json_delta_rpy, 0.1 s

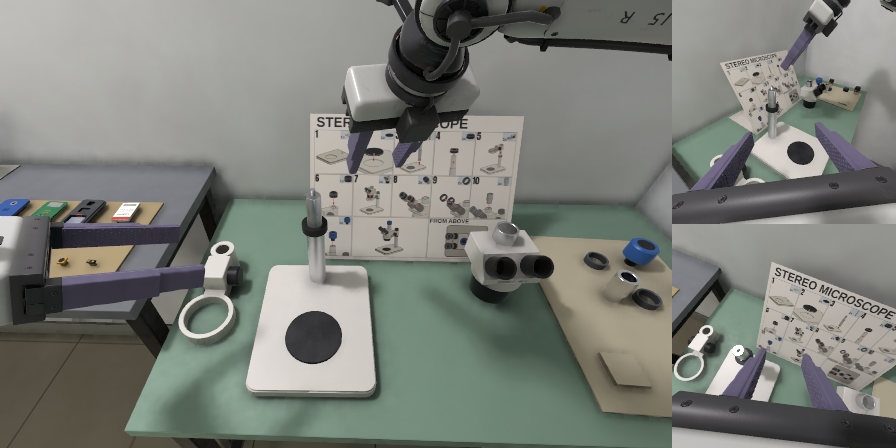R 550 -147 1004, 54 2 -84, 6 -100 1, 60. L 451 123 961, 34 -85 -41, -88 -44 18, 103. Base. Camera 153 -15 1245, 74 -13 -66, -18 -98 0

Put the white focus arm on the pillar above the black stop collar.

{"right": {"position": {"x": 4.9, "y": -22.6, "z": 0.3}, "rotation": {"roll": 0.2, "pitch": -3.1, "yaw": -1.2}}, "left": {"position": {"x": 9.5, "y": -1.1, "z": -11.5}, "rotation": {"roll": 2.2, "pitch": 1.7, "yaw": 3.4}}}
